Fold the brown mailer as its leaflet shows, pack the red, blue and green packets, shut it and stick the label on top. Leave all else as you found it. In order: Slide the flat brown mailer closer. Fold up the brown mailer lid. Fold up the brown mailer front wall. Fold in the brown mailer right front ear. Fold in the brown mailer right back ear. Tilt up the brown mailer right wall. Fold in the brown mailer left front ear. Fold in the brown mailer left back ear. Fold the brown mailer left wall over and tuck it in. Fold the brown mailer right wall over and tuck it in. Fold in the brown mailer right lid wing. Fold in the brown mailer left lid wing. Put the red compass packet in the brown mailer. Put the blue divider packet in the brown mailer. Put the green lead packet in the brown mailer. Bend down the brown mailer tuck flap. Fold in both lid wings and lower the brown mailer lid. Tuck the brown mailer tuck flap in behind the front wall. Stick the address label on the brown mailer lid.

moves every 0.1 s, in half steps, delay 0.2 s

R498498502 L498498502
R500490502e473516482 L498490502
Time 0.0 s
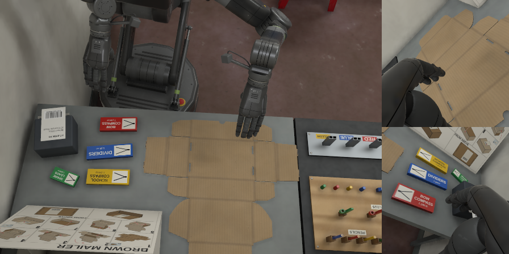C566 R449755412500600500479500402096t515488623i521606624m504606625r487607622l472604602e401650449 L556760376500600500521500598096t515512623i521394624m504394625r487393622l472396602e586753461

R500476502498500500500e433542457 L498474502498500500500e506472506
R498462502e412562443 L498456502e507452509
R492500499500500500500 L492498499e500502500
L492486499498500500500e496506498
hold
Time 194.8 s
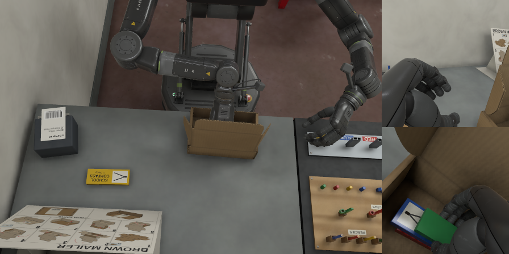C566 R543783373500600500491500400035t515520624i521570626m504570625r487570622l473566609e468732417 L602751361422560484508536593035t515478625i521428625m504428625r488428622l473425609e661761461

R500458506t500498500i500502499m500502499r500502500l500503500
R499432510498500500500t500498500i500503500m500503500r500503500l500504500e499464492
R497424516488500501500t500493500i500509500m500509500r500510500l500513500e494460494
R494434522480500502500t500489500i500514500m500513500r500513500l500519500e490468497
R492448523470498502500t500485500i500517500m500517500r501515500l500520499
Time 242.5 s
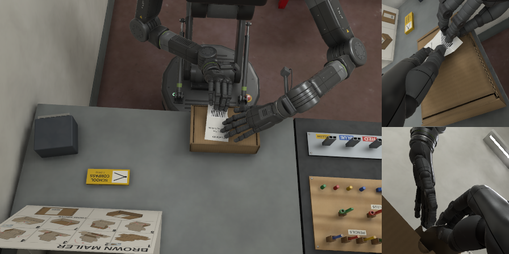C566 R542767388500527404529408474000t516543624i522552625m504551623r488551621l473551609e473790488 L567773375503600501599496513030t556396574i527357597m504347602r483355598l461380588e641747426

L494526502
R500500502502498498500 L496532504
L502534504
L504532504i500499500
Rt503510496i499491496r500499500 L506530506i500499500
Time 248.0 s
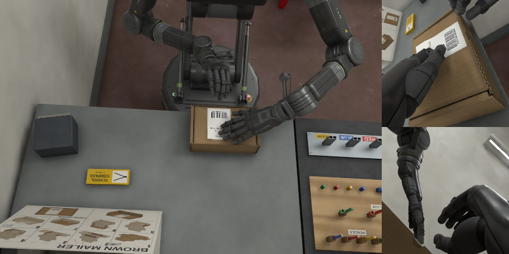C566 R541767399507529405530408474016t515531624i521562625m504562625r488562621l473565609e465788495 L566780375497600498599503514031t556396574i527356597m504345600r482355598l461380588e642752430

hold
Lm501524520r500498497
Lr500498497
R494498498500502498500 L506520502r500498496
R478494500500506494500 L506514502r500498496
R458488503503510490500 L504506502r500498496
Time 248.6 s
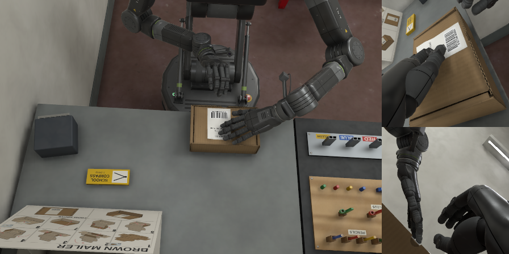C566 R541766402507529405530408474016t515531624i521562625m504562625r488562621l473565609e464788497 L565780375497600498599504514030t556396574i527356597m504346602r482357600l461380589e642752430

R439482507503514486500 L502494502r500498495
R427480508503516482500 L498484502r500500499
R421480506503516482500 L488480505m501521516r500499498
R420484500503516486500e464480519 L475486508m501515511r500499500
R420486498501516488500e463480515 L465498513m501510506
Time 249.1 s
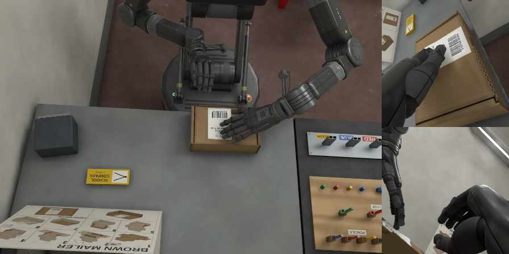C566 R526763404500531405516406469016t515531624i521562625m504562625r488562621l473565609e460786503 L565776375499600499599501514025t556396574i527356597m505357612r483356598l460380588e641750428

R418486496501516488500e465480515 L465516515m502502501
R420490496501516488500e469480516 L481536513m503497498
R424488496501516488500 L495546512m503496498r500501500
R436492495501512490500 L503546508m503500500
R456494495500508494500 L504540506m503502502
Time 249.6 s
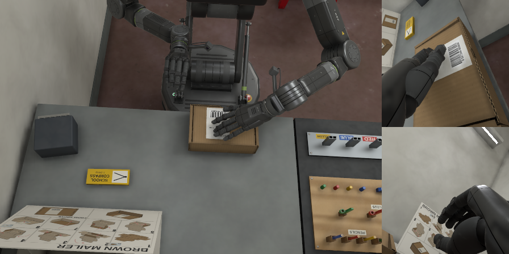C566 R505759403491533406501406467016t515531624i521562625m504562625r488562621l473565609e451780507 L558777377499600499599501515025t555396574i527356597m504357612r482355597l460379588e638751426

R478498496 L500528504
L496512502m503508508
L492496501m503508509
R498500498 L492484505
L495478514m502506506
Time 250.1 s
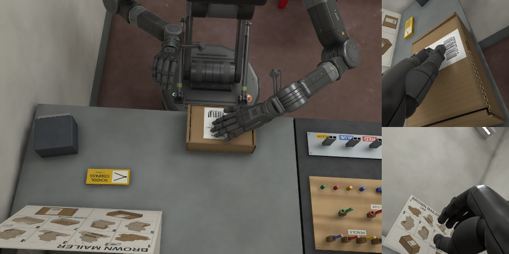C566 R497758402488534407496406466016t515531624i521562625m504562625r488562621l473565609e447778509 L559779377497600499599503515030t555396574i527356597m504347603r482355597l460379588e639753428

L500478530m502507506
L506484551m501504503e521490508
L508496559m499495495
L508510551m498491492
L505524535m498491491l500501501
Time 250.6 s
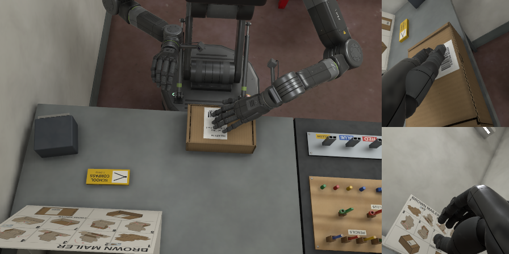C566 R497758402487534407496406466016t515531624i521562625m504562625r488562621l473565609e447778509 L558775383503600500599497514025t555396574i527356597m506357612r482355597l460379588e640750427

L507532519l500498497
L505534508m500497496
L506528504m500500499
hold
L500510500m501503503r500501502
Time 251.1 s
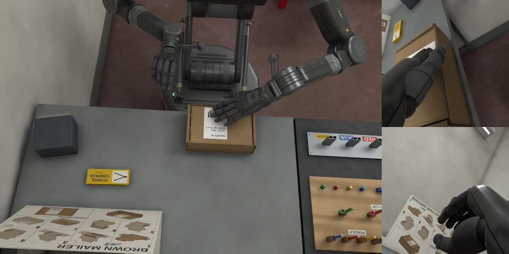C566 R497758402487534407496406466016t515531624i521562625m504562625r488562621l473565609e447777509 L560780391501600500599499514032t555396574i527356597m504343598r482355596l461380589e645753433

L498498500m502503504
L496482498m502504504
L502472496m502504503
L516472495m501503502
L534480497m500498497
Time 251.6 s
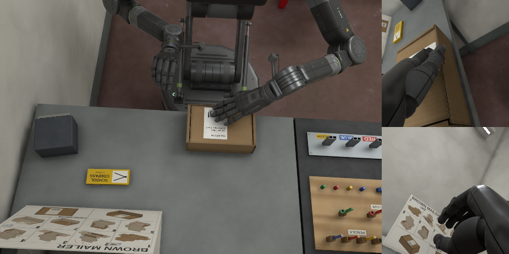C566 R497758402487534407496406466016t515531624i521562625m504562625r488562621l473565609e447778509 L560779391501600500599499514031t555396574i527356597m504346601r482355598l461379588e645753433

L546494498
L544510499m499496496r500500499
L528526502
L514534503m499497496
L508532503m500498497
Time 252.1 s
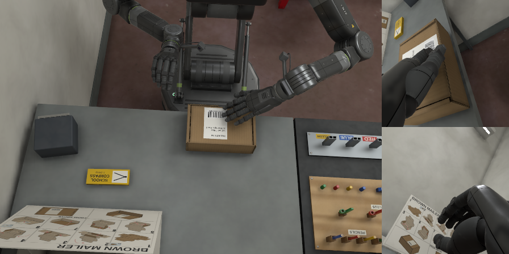C566 R497758402487534407496406466016t515531624i521562625m504562625r488562621l473565609e447778509 L569777391503600501599497514029t555396574i527356597m505348604r482356598l461379588e650750435

L506526504m500500499
Lm500503504
L500514502m500504505r500501502
Lm500508510
L500512502i500503503
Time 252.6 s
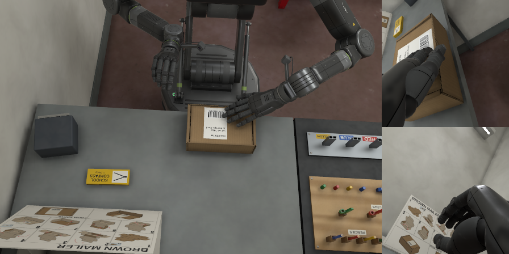C566 R497758402487534407496406466016t515531624i521562625m504562625r488562621l473565609e447777509 L570781391500600499599500514033t555396574i527355595m504341595r482353594l461379588e652752439

Lm500509511r501503504l500501501
Li500503503m500510512r501504505l499498497
Lm500511512
Li500503504m501509510
Lm501510511r501503504
Lm501511512r501503504
Li501502502m501512513r501503503
Lr501502503
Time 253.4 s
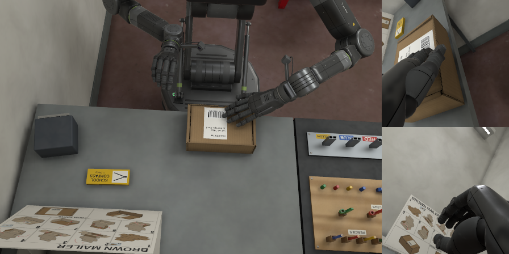C566 R497758402487534407496406466016t515531624i521562625m504562625r488562621l473565609e447778509 L570781391499600499599502514031t555396574i526357597m504343597r482354597l460379588e652752439

Lm500510512
Rt500498500i500503500m500503500r500503500l500502500 Lm500511512r501503503
Rt500492500i500509500m500508500r500509500l500508500 L502510502m500512513r501502503
Rt500487500i500514500m500513500r500511500l500512500 L500502502m500513514
Rt500483500i500517500m500516500r500512501l500515500 L500490502i500501501m501514514r501502502
R498498500t500482500i500517500m500517500r500514501l500518499 L500476502i500499500m501514514r501504504
Rm500513500r500514500 L510458503i500498498r500500499
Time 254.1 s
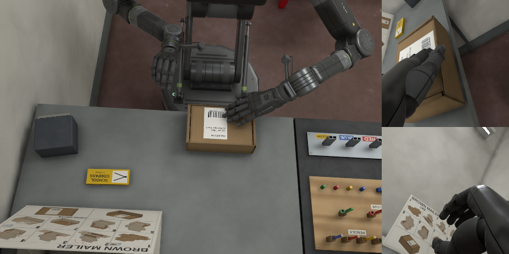C566 R497758402487534407496406466035t515522624i521573625m504572625r488572621l473574610e447778509 L570780391499600499599501514030t555396574i527358599m504345601r483356599l460379588e652752439

R500498500 L526442506r499498497
L555436514i500498498m500497498r499497496
Rr500502500l500499501 L581440520500502498500i500498497m499492493
Rl500499501 L596448525m499492492l500501501
Rl500500501 L598450526m500494494l500498497
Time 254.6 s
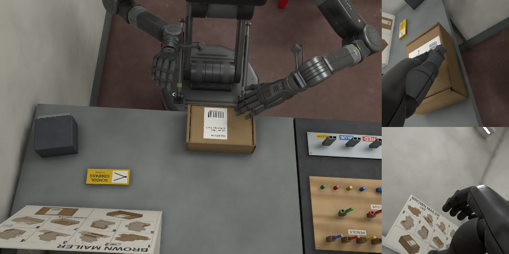C566 R497758402488534407496406466065t515507624i521587625m504587625r488587622l473590609e447777509 L578767393503600500599497514025t555396574i527358599m505356611r482356598l460379588e655746437

L587456523m500496495
L571462517
L541478511
L516490505m500499499
hold
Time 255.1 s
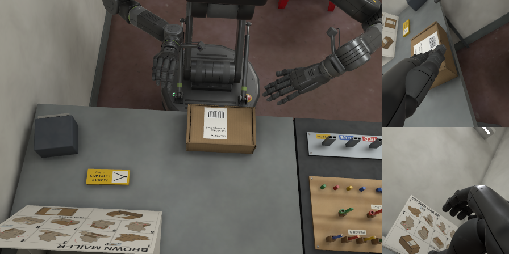C566 R497758402487534407496406466066t514506624i521587625m504588625r488588622l473588609e447777509 L600756399503600500599497513028t555396574i527359600m504348603r482356597l461379588e670736450

hold
L498500498
hold
hold
hold
hold
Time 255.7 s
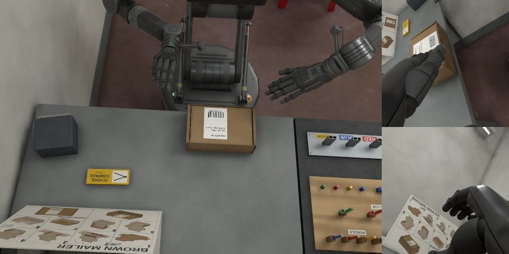C566 R497758402487534407496406466066t514506624i521587625m504588625r488588622l473588609e447777509 L601755399503600500599497513029t555396574i527359600m504347602r482356597l461379588e671735452

L498500498
hold
hold
hold
hold
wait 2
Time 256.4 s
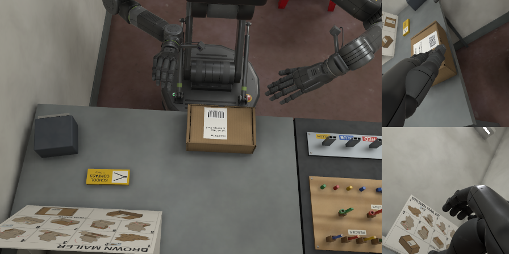C566 R497758402487534407496406466066t514506624i521587625m504588625r488588622l473588609e447777509 L601756399503600500599497513029t555396574i527359600m504347602r482356597l461379588e671735451

Ll500501501
Ll499498497
hold
hold
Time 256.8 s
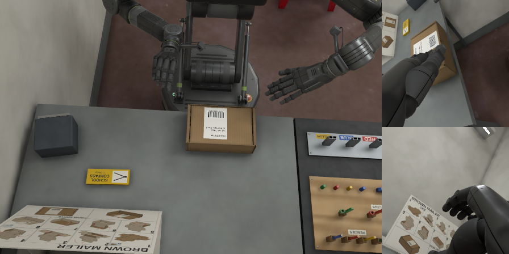C566 R497758402487534407496406466066t514506624i521587625m504588625r488588622l473588609e447777509 L601756399503600500599497513029t555396574i527359600m504347602r482356597l461380589e671735451

hold
hold
hold
hold
hold
Ll500498497
done
